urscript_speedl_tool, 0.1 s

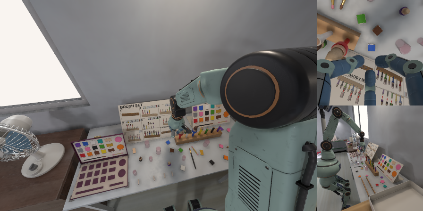R 99 567 379, 1 100 1, -99 1 -12, 19, tips 0 -19 144, 15 9 144, -14 8 144. Base. Camera 730, 0 67 75, 100 0 0

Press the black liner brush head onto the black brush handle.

speedl(in_tool([0.040, 0.215, 0.066, 0.01, -0.05, -0.43]), a=5)
rq_move(222)
set_thumb([0.000, -0.078, 0.037])
set_index([0.103, 0.068, 0.055])
set_middle([-0.121, 0.066, 0.054])
set_base([0.000, 0.000, 0.00])
